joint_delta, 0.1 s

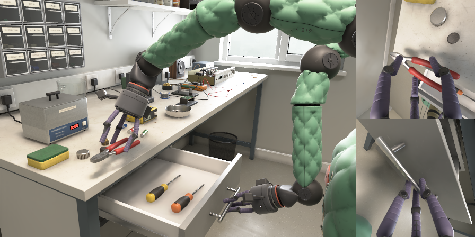R joints -30 46 84 60 39 -71 75, 435 50 23, 87 -1 -50, 50 0 87, 19. L joints -4 50 18 54 122 -65 75, 713 262 255, 15 50 -85, 70 -66 -27, 64. Torso joints 178. Camera 229 801 559, 45 -84 -31, -88 -48 2

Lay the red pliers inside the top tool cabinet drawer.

R498501500499499499501481 L475437543582469530494490
